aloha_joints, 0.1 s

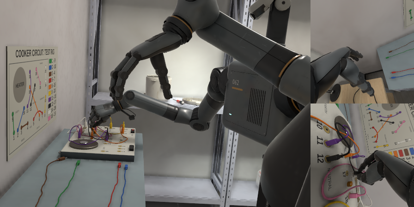R joints -11 41 34 96 61 -48 -63, 484 -675 81, 41 -47 -78, 89 40 23, 0, tips 18 36 123, 24 58 125, 6 45 64, -14 43 56. L joints 64 71 -31 124 71 -97 60, 547 184 372, 0 0 -100, -100 0 0, 96, tips 17 13 122, 29 -106 123, 6 -107 125, -18 -107 121. Torso joints 688. Base. Camera 769 811 468, -37 -91 -17, -93 36 8
[1.110, 1.232, -0.539, 2.169, 1.243, -1.695, 1.050, 1.00, 0.017, 0.013, 0.122, 0.029, -0.106, 0.123, 0.006, -0.107, 0.125, -0.018, -0.107, 0.121, -0.196, 0.716, 0.590, 1.668, 1.061, -0.830, -1.095, 0.00, 0.018, 0.036, 0.123, 0.024, 0.058, 0.125, 0.006, 0.045, 0.064, -0.014, 0.043, 0.056, 0.688, 0.000, 0.000, 0.000]

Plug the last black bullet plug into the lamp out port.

[1.110, 1.232, -0.539, 2.169, 1.243, -1.695, 1.050, 1.00, 0.017, 0.013, 0.122, 0.029, -0.106, 0.123, 0.006, -0.107, 0.125, -0.018, -0.107, 0.121, -0.196, 0.716, 0.590, 1.668, 1.061, -0.830, -1.094, 0.00, 0.020, 0.047, 0.121, 0.023, 0.048, 0.121, 0.006, 0.045, 0.063, -0.013, 0.043, 0.056, 0.688, 0.000, 0.000, 0.000]
